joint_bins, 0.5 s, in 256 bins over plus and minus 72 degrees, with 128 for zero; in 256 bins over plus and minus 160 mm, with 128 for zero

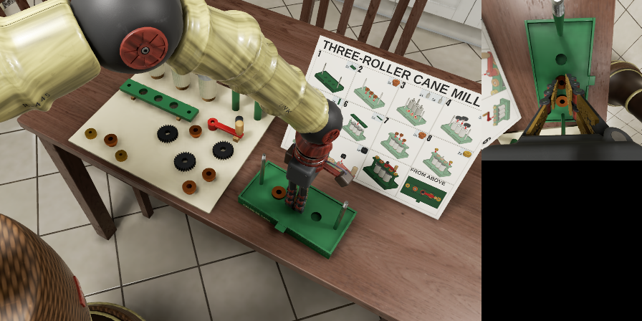R joints 0 46 24 72 0 38 -120, 701 0 52, 0 0 -100, -87 -49 0, 17. Torso joints 258. Camera 356 -373 898, 26 51 -82, 90 -44 1

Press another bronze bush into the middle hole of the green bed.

128 125 128 130 128 129 128 32 128
